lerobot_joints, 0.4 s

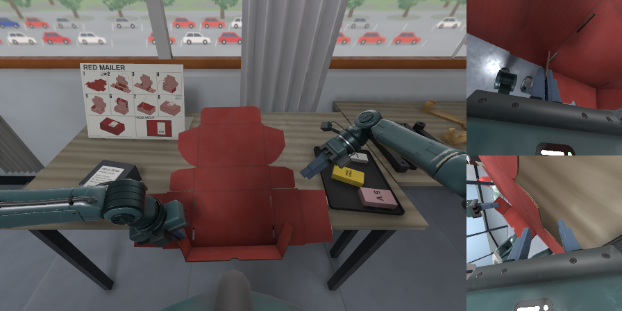R joints 68 38 -74 51 122 -88 -29, 538 -221 90, -21 69 -69, 50 -53 -69, 48. L joints 72 53 -98 126 58 -62 96, 371 135 43, 20 -24 -95, 27 -92 29, 2. Torso joints 318. Base. Head 0 41. Camera 113 0 534, 75 0 -66, 0 -100 0
{"right_j1.pos": 68.2, "right_j2.pos": 38.2, "right_j3.pos": -73.9, "right_j4.pos": 51.1, "right_j5.pos": 121.7, "right_j6.pos": -87.7, "right_j7.pos": -29.2, "right_grip.pos": 44, "left_j1.pos": 71.6, "left_j2.pos": 53.1, "left_j3.pos": -98.1, "left_j4.pos": 126.1, "left_j5.pos": 58.2, "left_j6.pos": -62.2, "left_j7.pos": 96.5, "left_grip.pos": 2, "t1.pos": 318.4, "forward.pos": 0.0, "left.pos": 0.0, "turn_left.pos": 0.0, "pan.pos": 0.0, "tilt.pos": 41.3}

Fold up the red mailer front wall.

{"right_j1.pos": 68.3, "right_j2.pos": 38.1, "right_j3.pos": -74.1, "right_j4.pos": 51.2, "right_j5.pos": 121.4, "right_j6.pos": -87.6, "right_j7.pos": -29.0, "right_grip.pos": 44, "left_j1.pos": 65.3, "left_j2.pos": 54.9, "left_j3.pos": -100.1, "left_j4.pos": 132.0, "left_j5.pos": 35.3, "left_j6.pos": -61.8, "left_j7.pos": 105.9, "left_grip.pos": 0, "t1.pos": 318.4, "forward.pos": 0.1, "left.pos": 0.0, "turn_left.pos": 0.0, "pan.pos": -0.1, "tilt.pos": 41.3}
